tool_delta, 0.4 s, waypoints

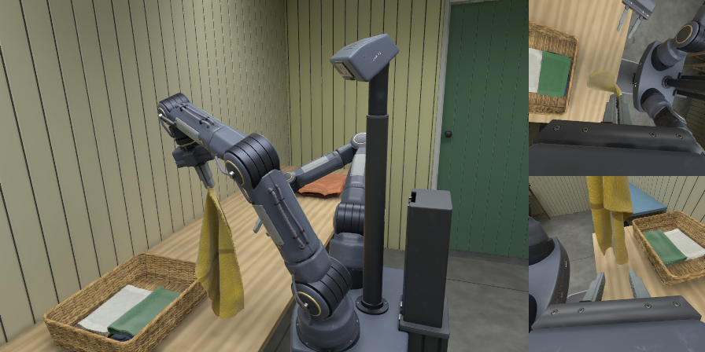R -34 546 1216, -48 53 -70, -82 0 57, 43. L -170 305 1016, 28 95 14, 94 -24 -26, 3. Base. Camera 1612, -1 28 96, 100 5 0

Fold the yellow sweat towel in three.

R500500500 L500500500500500500501 B500500500
